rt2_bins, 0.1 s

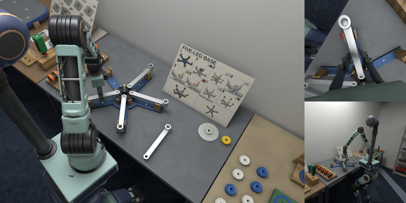R 291 300 83, 0 1 -100, 45 89 0, 37. Base. Camera -66 -431 1091, 43 41 -80, 73 -68 4

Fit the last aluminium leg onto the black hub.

0 128 128 132 128 128 128 187 128 128 128
